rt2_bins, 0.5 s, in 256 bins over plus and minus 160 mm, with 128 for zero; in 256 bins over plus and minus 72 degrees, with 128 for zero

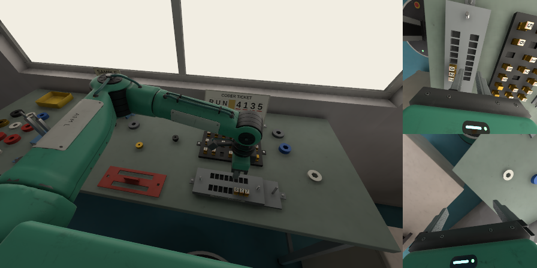R 428 -549 231, 0 -1 -100, 58 81 -1, 110. L 445 -58 78, 0 0 -100, 100 -2 0, 30. Base. Camera 134 11 569, 69 12 -72, 17 -99 0

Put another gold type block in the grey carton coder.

0 128 128 128 128 128 128 0 222 139 128 128 128 129 185 128 128 128
